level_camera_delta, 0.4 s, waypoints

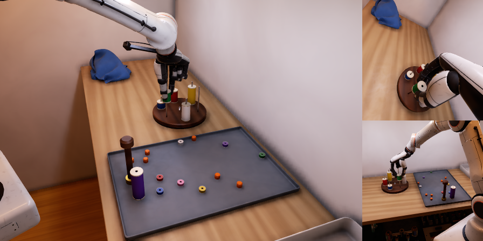R -51 471 956, 0 100 0, 17 0 98, 25, tips 21 43 177, 34 89 178, 9 89 178, -14 61 79, -31 60 72. Base. Camera 603, 0 53 85, 100 -1 0

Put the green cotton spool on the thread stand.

R500508500500500500486t501512497i499493498m500494498r500499500l501500500 B500500500
